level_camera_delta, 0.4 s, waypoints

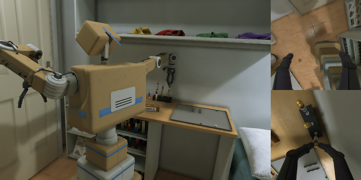R 333 349 1645, 0 100 0, 69 0 72, 10, tips 0 -13 146, 0 14 146. L -592 385 1053, 0 100 0, 61 0 79, 126, tips 0 75 146, 0 -74 147. Base. Camera 521, 1 25 97, 100 -5 0

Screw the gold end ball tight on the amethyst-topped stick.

R501501500500519501505t500497500i500504500 L500500500 B500500500
